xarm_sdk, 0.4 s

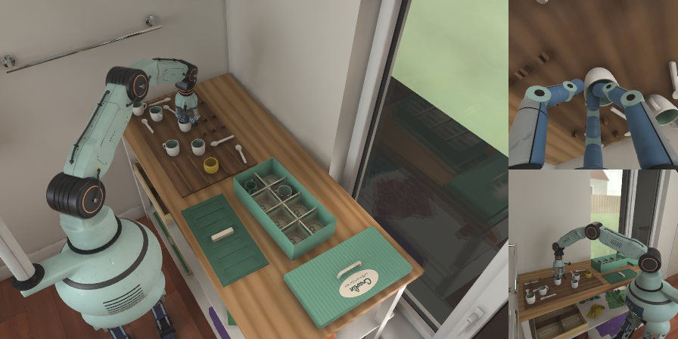R 394 -515 76, 9 6 -99, 87 49 11, 10, tips 0 -22 147, 8 4 147, -7 4 147. Base. Camera -956 -32 1274, 58 -35 -73, -52 -85 0
arm.set_servo_cartesian([393.6, -514.5, 76.0, 173.9, -0.2, 119.5])
arm.set_gripper_position(61)
arm.move_thumb(0.0, -22.3, 146.5)
arm.move_index(7.5, 4.2, 146.6)
arm.move_middle(-7.3, 4.1, 147.2)
base.move(0.0, 0.0, 0.0)

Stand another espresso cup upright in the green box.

arm.set_servo_cartesian([393.4, -514.6, 61.2, 173.9, -0.2, 119.5])
arm.set_gripper_position(57)
arm.move_thumb(0.0, -22.7, 145.8)
arm.move_index(6.8, 4.2, 146.8)
arm.move_middle(-6.8, 4.2, 147.0)
